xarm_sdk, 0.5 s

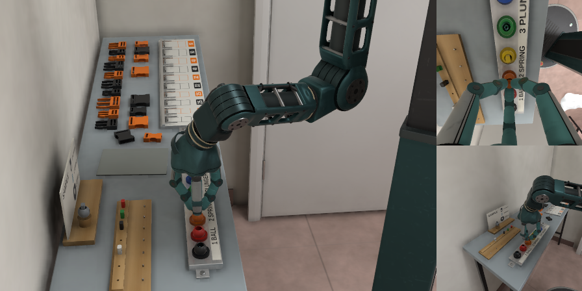R 270 231 55, 0 0 -100, -100 0 0, 6, tips 0 -12 152, 10 6 152, -9 5 152. Base. Camera -186 1033 738, 39 -77 -51, -89 -46 0
arm.set_servo_cartesian([270.2, 231.4, 55.3, 180.0, -0.3, -90.2])
arm.set_gripper_position(35)
arm.move_thumb(0.0, -12.0, 151.8)
arm.move_index(10.2, 5.9, 151.9)
arm.move_middle(-9.0, 5.2, 151.5)
base.move(0.0, 0.0, 0.0)

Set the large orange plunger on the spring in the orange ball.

arm.set_servo_cartesian([270.1, 231.1, 48.3, 180.0, -0.2, -90.3])
arm.set_gripper_position(0)
arm.move_thumb(0.0, -8.8, 150.5)
arm.move_index(7.1, 1.9, 149.9)
arm.move_middle(-5.7, 3.0, 149.6)
base.move(-0.3, 0.0, 0.0)
